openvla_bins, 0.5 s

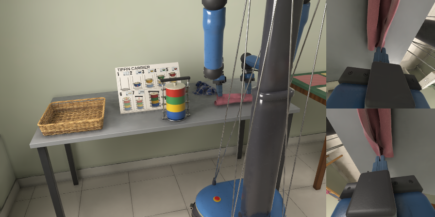R 569 -109 1735, 10 99 13, -17 -11 98, 2. L 368 -91 1694, 10 99 13, 18 11 -98, 2. Base. Camera 715, -4 -91 -42

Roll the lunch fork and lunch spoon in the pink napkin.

123 133 161 87 133 122 0 123 135 164 87 133 121 2 128 128 128
